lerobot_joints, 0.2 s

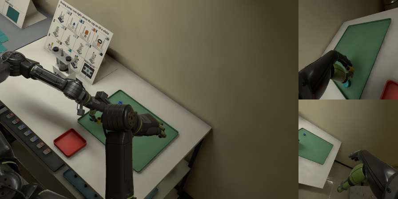R joints 102 64 -50 107 -95 110 -141, 418 -326 1227, 0 0 -100, 100 0 0, 96, tips 15 -12 123, 21 106 124, 4 106 125, -13 107 122, -28 104 102. L joints 70 32 -84 101 46 -62 49, 520 48 862, -1 0 -100, -90 43 1, 13, tips 16 -31 125, 23 -60 126, 6 -59 125, -10 -43 56, -22 -42 51. Torso joints 405. Base. Camera 9 -709 2017, 50 46 -74, 75 -65 11
{"right_j1.pos": 102.4, "right_j2.pos": 63.8, "right_j3.pos": -50.1, "right_j4.pos": 107.3, "right_j5.pos": -95.4, "right_j6.pos": 109.7, "right_j7.pos": -141.2, "right_grip.pos": 100, "right_thumb_x.pos": 15.0, "right_thumb_y.pos": -12.0, "right_thumb_z.pos": 123.1, "right_index_x.pos": 21.1, "right_index_y.pos": 105.6, "right_index_z.pos": 124.2, "right_middle_x.pos": 4.0, "right_middle_y.pos": 106.3, "right_middle_z.pos": 125.3, "right_ring_x.pos": -12.5, "right_ring_y.pos": 106.7, "right_ring_z.pos": 121.6, "right_little_x.pos": -28.1, "right_little_y.pos": 104.4, "right_little_z.pos": 102.2, "left_j1.pos": 70.4, "left_j2.pos": 32.2, "left_j3.pos": -83.9, "left_j4.pos": 100.8, "left_j5.pos": 45.9, "left_j6.pos": -62.5, "left_j7.pos": 49.5, "left_grip.pos": 14, "left_thumb_x.pos": 15.7, "left_thumb_y.pos": -31.1, "left_thumb_z.pos": 124.5, "left_index_x.pos": 23.5, "left_index_y.pos": -59.8, "left_index_z.pos": 125.7, "left_middle_x.pos": 5.9, "left_middle_y.pos": -59.2, "left_middle_z.pos": 125.3, "left_ring_x.pos": -10.3, "left_ring_y.pos": -42.8, "left_ring_z.pos": 55.9, "left_little_x.pos": -21.9, "left_little_y.pos": -41.8, "left_little_z.pos": 51.3, "t1.pos": 405.4, "forward.pos": 0.0, "left.pos": 0.0, "turn_left.pos": 0.0}

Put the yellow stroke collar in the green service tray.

{"right_j1.pos": 102.4, "right_j2.pos": 63.8, "right_j3.pos": -50.1, "right_j4.pos": 107.3, "right_j5.pos": -95.4, "right_j6.pos": 109.7, "right_j7.pos": -141.1, "right_grip.pos": 100, "right_thumb_x.pos": 14.9, "right_thumb_y.pos": -12.0, "right_thumb_z.pos": 123.1, "right_index_x.pos": 21.1, "right_index_y.pos": 105.6, "right_index_z.pos": 124.2, "right_middle_x.pos": 3.9, "right_middle_y.pos": 106.3, "right_middle_z.pos": 125.3, "right_ring_x.pos": -12.6, "right_ring_y.pos": 106.7, "right_ring_z.pos": 121.6, "right_little_x.pos": -28.2, "right_little_y.pos": 104.3, "right_little_z.pos": 102.2, "left_j1.pos": 67.6, "left_j2.pos": 31.4, "left_j3.pos": -84.8, "left_j4.pos": 98.4, "left_j5.pos": 43.4, "left_j6.pos": -59.5, "left_j7.pos": 48.6, "left_grip.pos": 0, "left_thumb_x.pos": 16.6, "left_thumb_y.pos": -43.6, "left_thumb_z.pos": 120.5, "left_index_x.pos": 22.9, "left_index_y.pos": -53.4, "left_index_z.pos": 123.7, "left_middle_x.pos": 6.2, "left_middle_y.pos": -54.9, "left_middle_z.pos": 123.3, "left_ring_x.pos": -10.6, "left_ring_y.pos": -42.3, "left_ring_z.pos": 56.4, "left_little_x.pos": -21.2, "left_little_y.pos": -40.9, "left_little_z.pos": 52.1, "t1.pos": 405.4, "forward.pos": -0.1, "left.pos": 0.2, "turn_left.pos": 0.0}
